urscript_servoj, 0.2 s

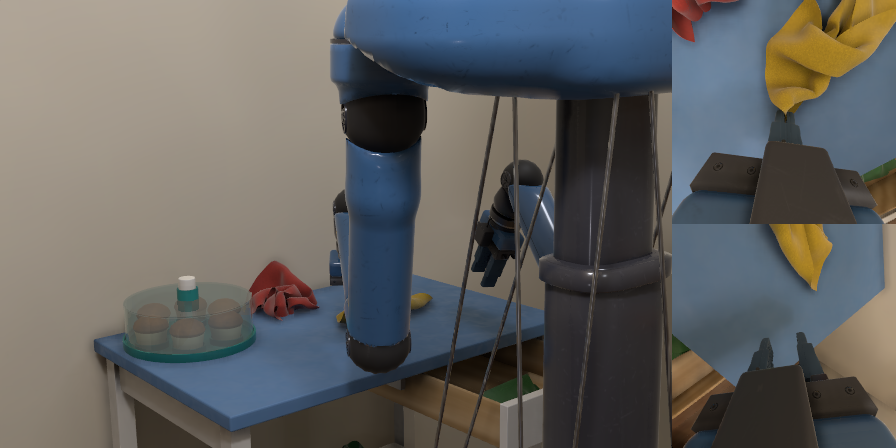R joints 15 -7 141 7 -107 -87, 421 -280 905, 46 -1 -89, 86 -24 45, 36. L joints -29 10 115 2 -105 -6, 477 -12 868, 28 -20 -94, -59 -81 -1, 2. Torso joints 612. Base. Camera -984 1012 1401, 81 -55 -20, -56 -83 -3
servoj([0.2575, -0.1260, 2.4577, 0.1169, -1.8664, -1.5227]) # right
rq_move(157) # right
servoj([-0.5012, 0.1734, 2.0100, 0.0408, -1.8301, -0.1109]) # left
rq_move(250) # left
set_torso([0.612])
set_base([0.000, 0.000, 0.0000])

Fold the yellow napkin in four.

servoj([0.1972, -0.0399, 2.4046, 0.0986, -1.8712, -1.6110]) # right
rq_move(247) # left
